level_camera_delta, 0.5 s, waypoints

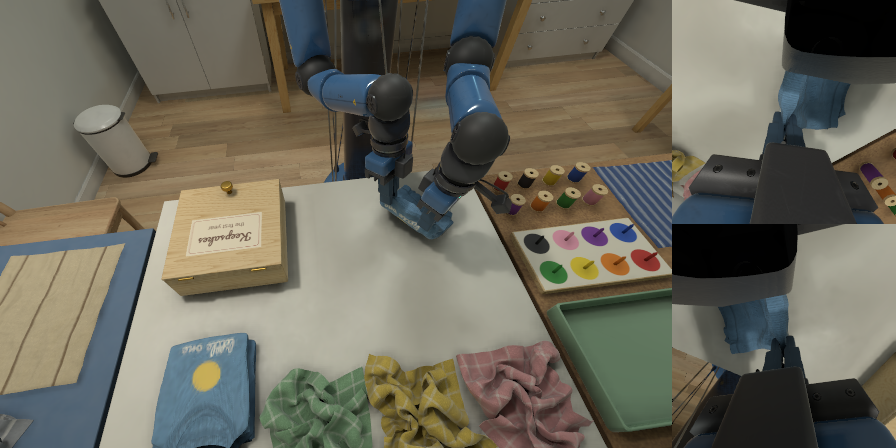R 96 526 450, 7 99 -13, -68 -5 -73, 7. L 169 526 380, -13 99 5, 68 5 73, 8. Base. Camera 609, -3 81 58, 100 4 0

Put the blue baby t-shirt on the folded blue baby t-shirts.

R483383379462449523499 L506383419462450522499 B500500500
